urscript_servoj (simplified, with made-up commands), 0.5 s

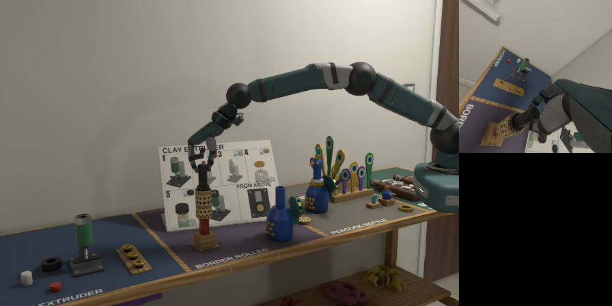R joints -16 52 50 40 0, 787 224 1047, 0 0 -100, 96 27 0, 9, tips 7 30 125, 22 62 126, 7 45 69. Torso joints 634. Base. Camera 431 1407 1328, 22 -96 -19, -98 -22 -2
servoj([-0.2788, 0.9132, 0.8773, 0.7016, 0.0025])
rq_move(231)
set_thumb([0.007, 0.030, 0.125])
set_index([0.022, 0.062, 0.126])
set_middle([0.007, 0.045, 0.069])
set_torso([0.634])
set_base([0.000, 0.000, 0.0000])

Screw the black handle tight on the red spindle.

servoj([-0.2774, 0.9136, 0.8768, 0.7029, 0.0018])
rq_move(214)
set_thumb([0.015, 0.024, 0.124])
set_index([0.015, 0.069, 0.125])
set_base([0.000, 0.000, -0.0001])
